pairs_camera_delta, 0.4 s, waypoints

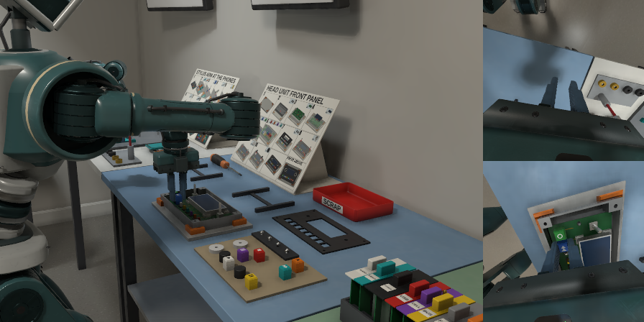R -168 91 1372, 0 96 28, 89 -13 43, 17. L -383 -74 1641, 0 96 27, -47 -24 85, 23. Base. Camera 507, 0 -96 -27

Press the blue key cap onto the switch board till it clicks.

R: position x=+0 y=+1 z=+0 rotation rx=-0.1 ry=-0.9 rz=-0.2 grip=+15 | L: position x=+1 y=+0 z=+1 rotation rx=+0.3 ry=+0.4 rz=-0.1 | base forward=+0 left=+0 turn_left=+0.0
